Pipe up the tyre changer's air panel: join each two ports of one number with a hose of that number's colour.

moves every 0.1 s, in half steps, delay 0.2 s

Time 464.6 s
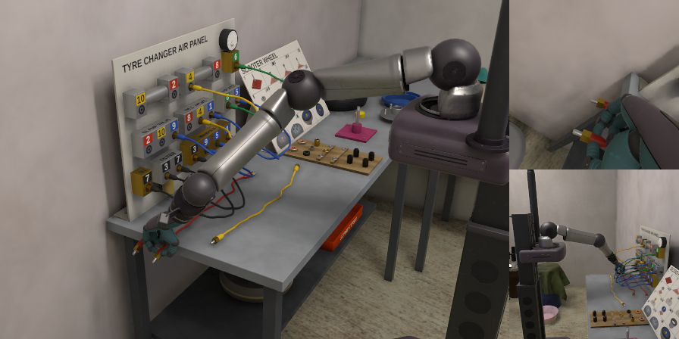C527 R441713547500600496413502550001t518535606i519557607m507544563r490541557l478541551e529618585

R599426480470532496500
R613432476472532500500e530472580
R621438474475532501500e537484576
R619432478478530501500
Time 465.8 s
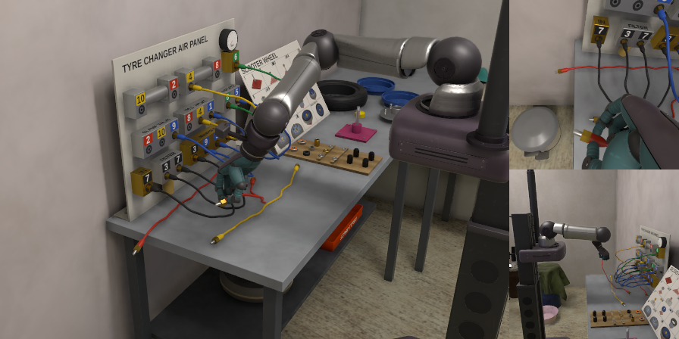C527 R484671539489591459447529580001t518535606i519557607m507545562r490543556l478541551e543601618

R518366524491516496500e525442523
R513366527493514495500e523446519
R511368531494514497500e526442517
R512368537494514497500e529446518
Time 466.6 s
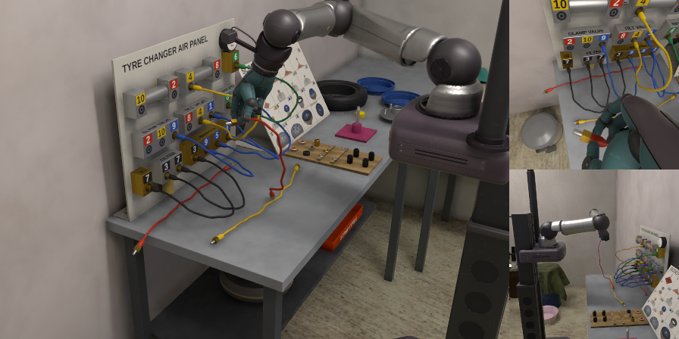C527 R490625548483587453465539585001t518535606i519557607m507545562r490543556l478541551e553582627

R527418595495514496500e590436540
R528454613496512498500e600458546
R529486622499510498500e602484549
R521512629502512499500e592510546
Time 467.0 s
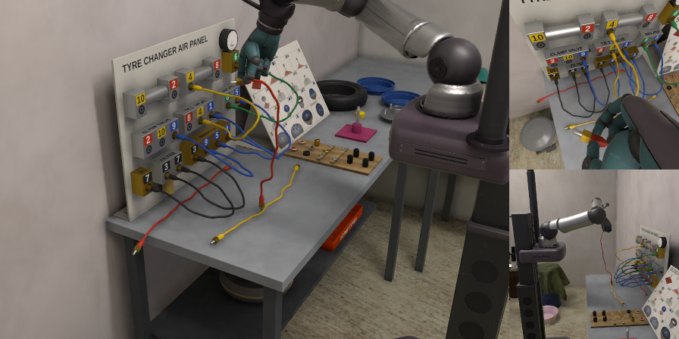C527 R493608559481585452472542586001t518535606i519557607m507545562r490543556l478541551e565570632

R513524631503516498500
R502528631506522499500
R492532630509526499500
R483534626510530501500
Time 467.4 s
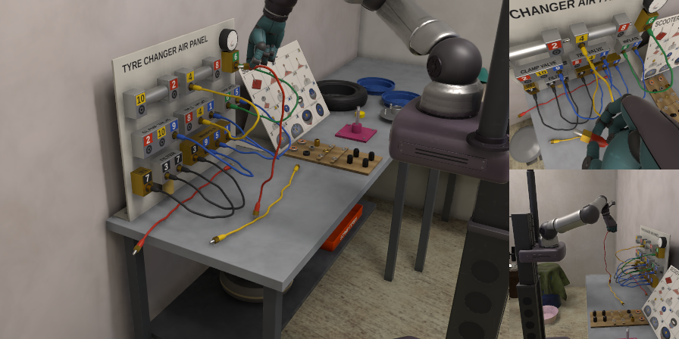C527 R497606583478585453480543588001t518535606i519557607m507545562r490543556l478541551e581570640

R475536625513534502500e519514510
R472538623514536504500
R473540622515538503500
R478542617515542505500
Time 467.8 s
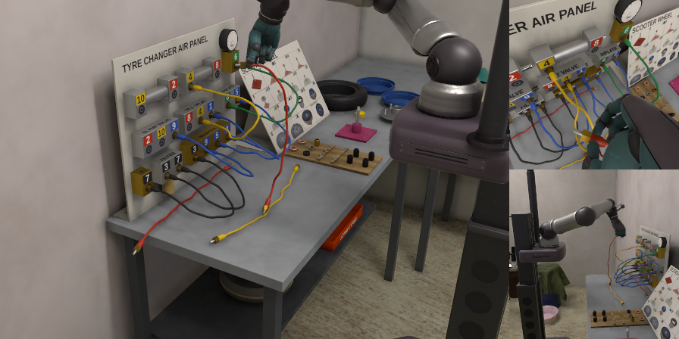C527 R494613606470588462495539592001t518535606i519557607m507545562r490543556l478541551e589572643

R484542613515544505500
R492544602517544509500e498516504
R498544592517544509500
R490548582518542508500
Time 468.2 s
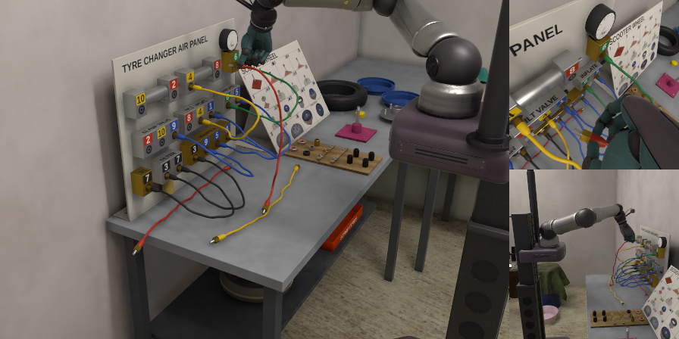C527 R489620627461589477517531593001t518535606i519557607m507545562r490543556l478541551e589574644

R476550574518540503500
R462546559516532500500
R458536543514524496500
R472522523
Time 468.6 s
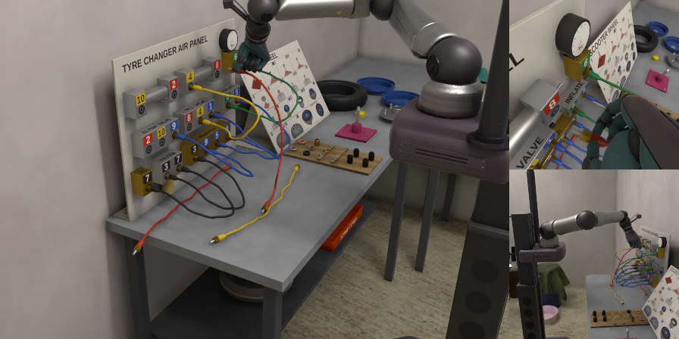C527 R487629644454589497539523589001t518535606i519557607m507545562r490543556l478541551e586576644

R487510510503506498500
hold
hold
hold
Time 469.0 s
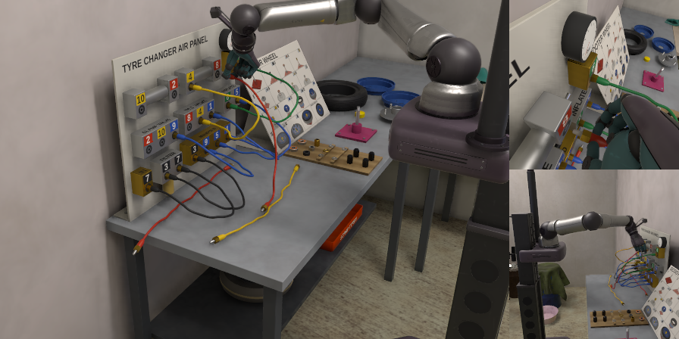C527 R481634650456589507549517586001t518535606i519557607m507545562r490543556l478541551e578578641

hold
hold
hold
R501498497
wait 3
R500502500500504500500
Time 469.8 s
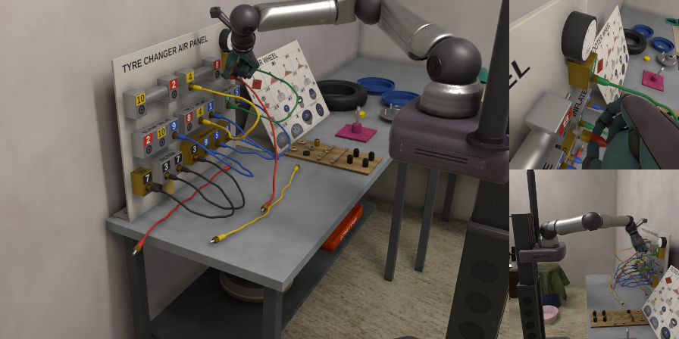C527 R481634650456589507549517585001t518535606i519557607m507545562r490543556l478541551e578578641

R497504502499508498500
R495504503499508498500
R493502504
R495498503
R493498504
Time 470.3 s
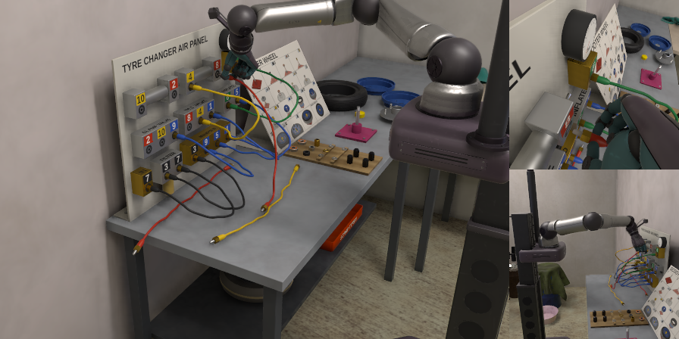C527 R480635650456590508552517584001t518535606i519557607m507545562r490543556l478541551e576579640

R493496504
R493496504t501514491i502487493
R494494506
R494490506
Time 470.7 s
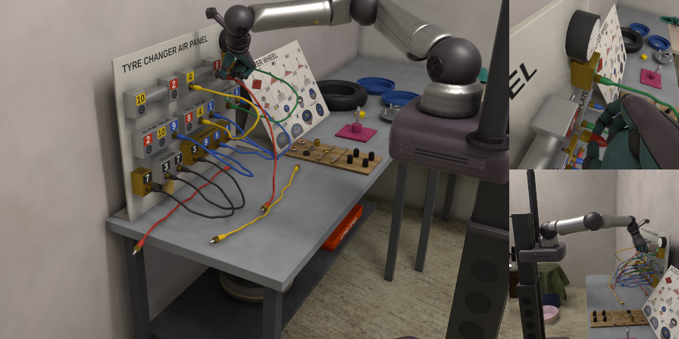C527 R478635651457590509553517583001t518535606i519557607m507545562r490543556l478541551e574579640

R487490505
R480490505e483508494
R473490506
R470490508t503513492i498486491
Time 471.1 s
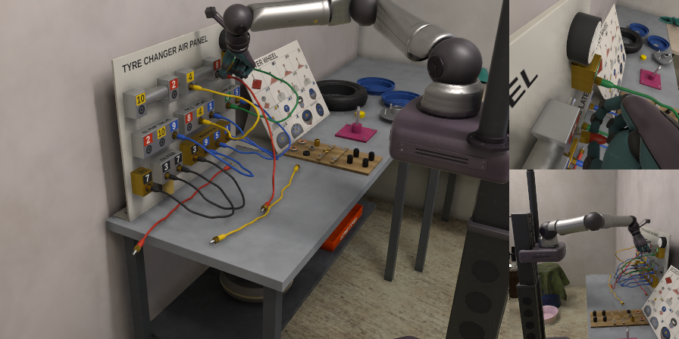C527 R479634653457590509553517583001t517535606i523557608m507545562r490543556l478541551e574579640

R466488508
R463490512
R469492511
R479494508
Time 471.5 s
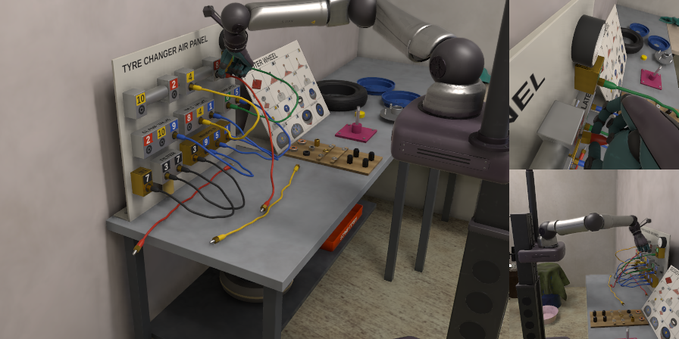C527 R477634653457590509553517583001t516535605i520558607m507545562r490543556l478541551e572580639

R486496504
R496496500
R502498499
R507498496
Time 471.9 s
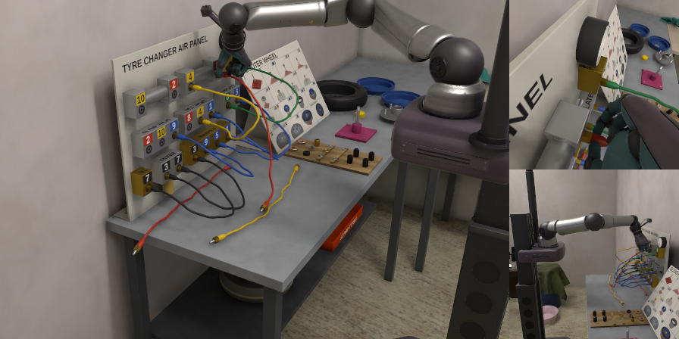C527 R476634653457590509554517583001t516535605i518558607m507545562r490543556l478541551e571580638

R507498496
R505496497500500500500
R505496497
hold
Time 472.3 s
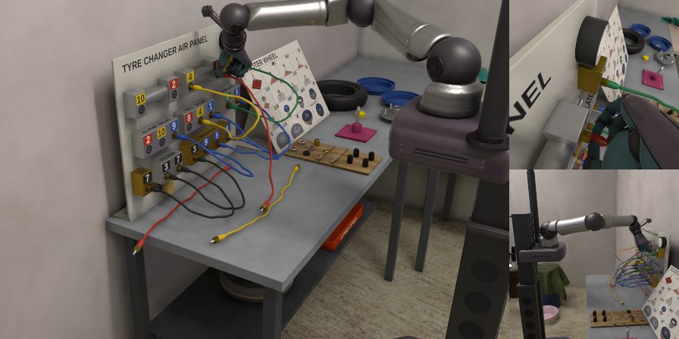C527 R476634653457590509553517583001t517535605i519558607m507545562r490543556l478541551e572579639

hold
Rt501507496i501492496
Rt499500500i500499500
Rt500498500i500502500
Rt500496500i500504500
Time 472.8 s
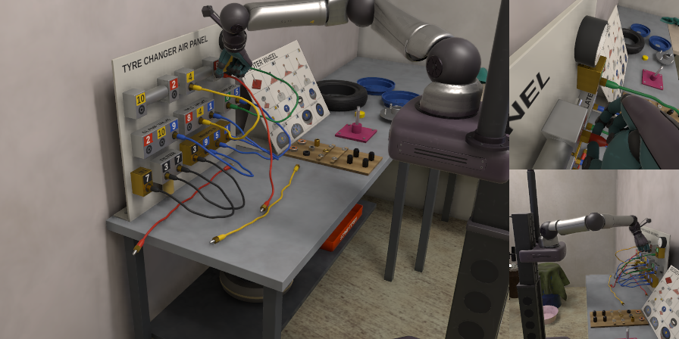C527 R476634653457590509553517583001t518535606i519557607m507545562r490543556l478541551e573579639

Rt499494499i499507499m500499503r500499502l500499501
Rt500494500i499507500m500498507r500497503l501498505
Rt500498500i499504500m500499509r500499505l500499504
Rt500500501r500499503l500499503
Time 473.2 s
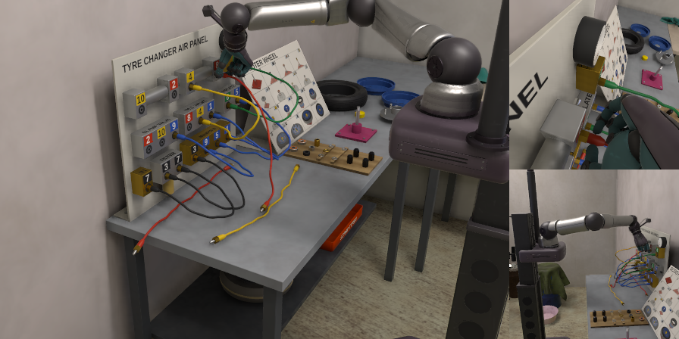C527 R477633653457590509553517583010t517529606i518563607m507544564r490542557l478541551e573579639

Rm500500505r500500502l501499505
Rr500499505l501499504
Rl501500504
hold
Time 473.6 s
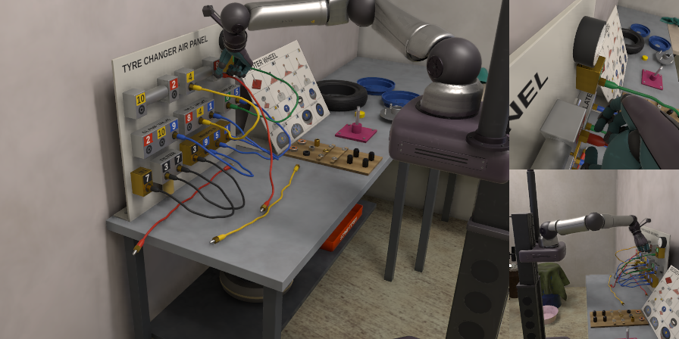C527 R476633653457590509553517583012t517528606i518566607m507543572r490541561l478539556e573579639

R509494495500498500500r500500502
R519488489503496501500
R538484478506490499500
R560484463508480498500
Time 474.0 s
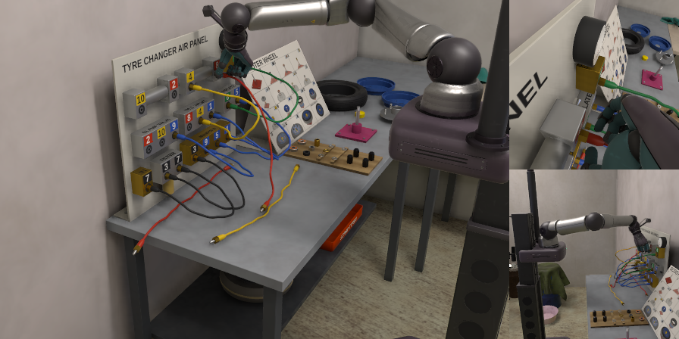C527 R477633652457590509552517583011t517528607i518566607m507543574r490540566l479539560e573579639

R575492450509470495500e570482522
R579502441510462494500e575486521
R576516435509458492500e571494519
R569528435508456493500
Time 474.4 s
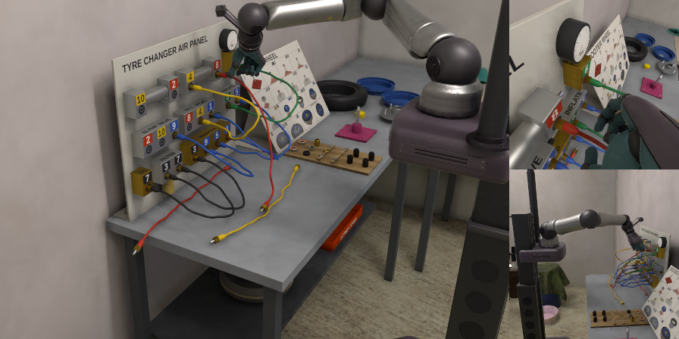C527 R487631646457590508542512590011t517528607i518566607m507543574r490540566l479539560e582575642

R563536433508456493500
R559544431506456494500
R556552426506454494500e542510508
R553560421503454494500e536518509
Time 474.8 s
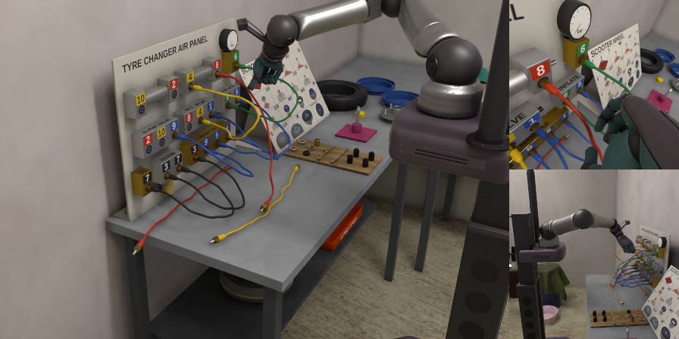C527 R498636635459591502517506598011t517528607i518566607m507543574r490540566l479539560e594574645

R549568416503454494500e524526509
R543576415503454494500e515530510
R539582420504454495500e503534505
R533586425504454495500e499538505
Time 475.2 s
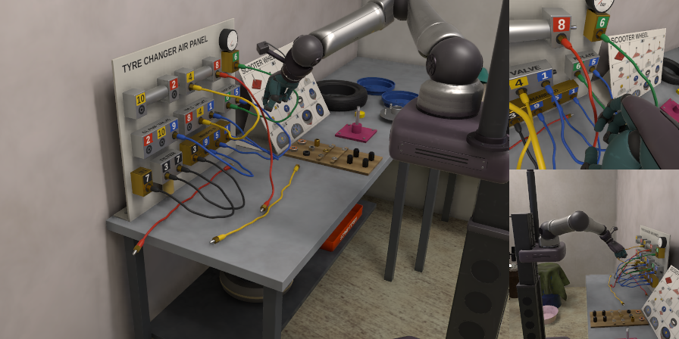C527 R507647620463593494490503599011t517528607i518566607m507543574r490540566l479539560e600577647

R530588432505454497500e496542505
R525590439505454497500e497544506
R521588449505454497500e499542505
R514584460503454498500e501540502
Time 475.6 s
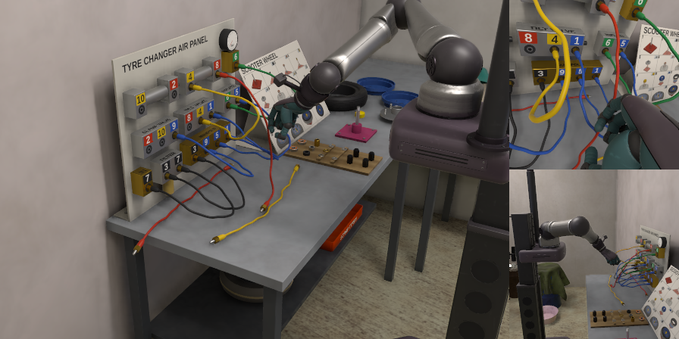C527 R513662608469594487463500593011t517528607i518566607m507543574r490540566l479539560e600583648

R506580471502456499500
R500574479502456499500
R492568486500454500500
R487564494500454500500
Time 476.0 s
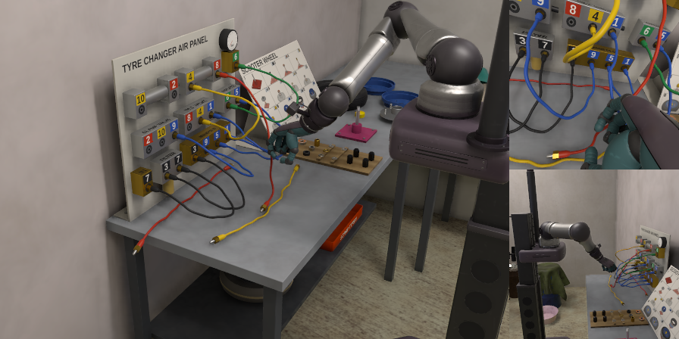C527 R515677601474595481439499579011t517528607i518566607m507543574r490540566l479539560e600590649

R485564497500454500500e497514499
R481568499499456498500e491518501
R480570498499462498500
R482566497498472501500
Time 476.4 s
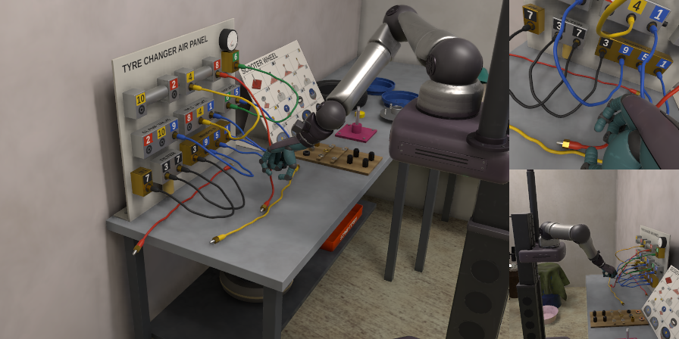C527 R513689599481595475420499559011t517528607i518566607m507543574r490540566l479539560e600592649

R488552495498482501500
R494530497
hold
hold
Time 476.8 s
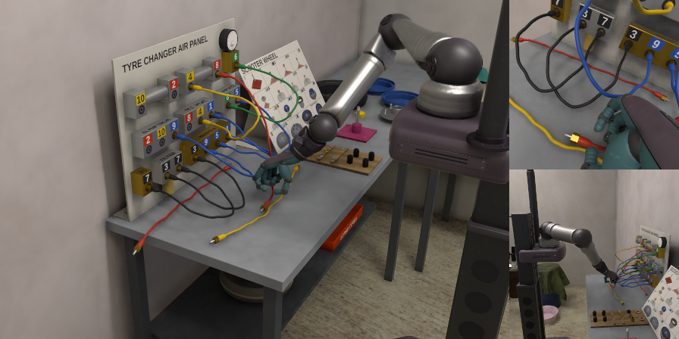C527 R510699599485595472411500546011t517528607i518566607m507543574r490540566l479539560e598598648

hold
R500506500497500502500
R497514499493500504500
R492526498490498506500
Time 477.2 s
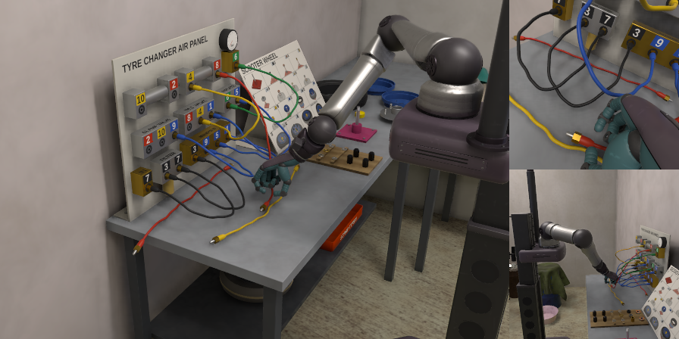C527 R510701598486595471411500545011t517528607i518566607m507543574r490540566l479539560e597599648

R490534494488498507500
R486534492490498506500
R486528492491500505500
R486516496
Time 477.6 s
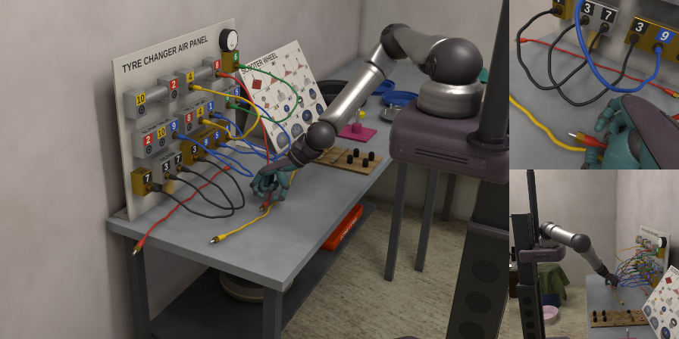C527 R508705598483592465410500544011t517528607i518566607m507543574r490540566l479539560e599605648

R488508500
R490500503
R490500503
R494502501
